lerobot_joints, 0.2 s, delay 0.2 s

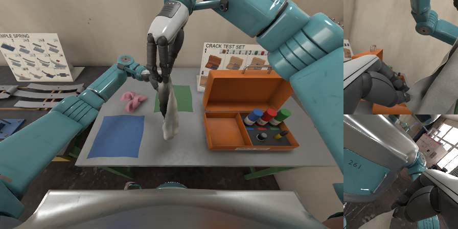R joints 101 9 -71 71 142 -101 -68, 356 17 1228, -26 9 -96, -81 53 26, 0, tips 11 41 124, 19 47 125, 4 51 126. L joints 66 13 -48 49 126 -94 -27, 455 20 1073, -80 -41 -45, -31 91 -28, 0, tips 14 -41 125, 21 -49 125, 5 -47 126. Torso joints 352. Base. Head 0 54. Camera 126 0 1398, 58 0 -81, 0 -100 0
{"right_j1.pos": 100.7, "right_j2.pos": 9.0, "right_j3.pos": -70.7, "right_j4.pos": 71.0, "right_j5.pos": 142.3, "right_j6.pos": -100.9, "right_j7.pos": -67.7, "right_grip.pos": 0, "right_thumb_x.pos": 10.8, "right_thumb_y.pos": 40.6, "right_thumb_z.pos": 124.4, "right_index_x.pos": 19.4, "right_index_y.pos": 47.3, "right_index_z.pos": 124.5, "right_middle_x.pos": 4.2, "right_middle_y.pos": 51.3, "right_middle_z.pos": 125.9, "left_j1.pos": 65.7, "left_j2.pos": 13.0, "left_j3.pos": -48.3, "left_j4.pos": 49.3, "left_j5.pos": 125.9, "left_j6.pos": -94.0, "left_j7.pos": -27.3, "left_grip.pos": 0, "left_thumb_x.pos": 13.9, "left_thumb_y.pos": -40.9, "left_thumb_z.pos": 124.8, "left_index_x.pos": 21.1, "left_index_y.pos": -49.1, "left_index_z.pos": 125.2, "left_middle_x.pos": 5.2, "left_middle_y.pos": -47.0, "left_middle_z.pos": 125.5, "t1.pos": 351.9, "forward.pos": 0.0, "left.pos": 0.0, "turn_left.pos": 0.0, "pan.pos": 0.1, "tilt.pos": 54.3}

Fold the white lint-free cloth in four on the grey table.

{"right_j1.pos": 100.5, "right_j2.pos": 9.1, "right_j3.pos": -72.5, "right_j4.pos": 76.3, "right_j5.pos": 139.1, "right_j6.pos": -95.2, "right_j7.pos": -65.8, "right_grip.pos": 0, "right_thumb_x.pos": 17.8, "right_thumb_y.pos": 62.9, "right_thumb_z.pos": 115.4, "right_index_x.pos": 19.2, "right_index_y.pos": 33.8, "right_index_z.pos": 118.5, "right_middle_x.pos": 4.4, "right_middle_y.pos": 43.8, "right_middle_z.pos": 122.0, "left_j1.pos": 72.7, "left_j2.pos": 13.1, "left_j3.pos": -52.5, "left_j4.pos": 47.0, "left_j5.pos": 119.7, "left_j6.pos": -96.2, "left_j7.pos": -25.0, "left_grip.pos": 0, "left_thumb_x.pos": 17.7, "left_thumb_y.pos": -63.1, "left_thumb_z.pos": 116.0, "left_index_x.pos": 19.4, "left_index_y.pos": -33.6, "left_index_z.pos": 118.4, "left_middle_x.pos": 4.9, "left_middle_y.pos": -40.5, "left_middle_z.pos": 122.4, "t1.pos": 353.2, "forward.pos": 0.0, "left.pos": 0.0, "turn_left.pos": 0.0, "pan.pos": 0.1, "tilt.pos": 54.3}
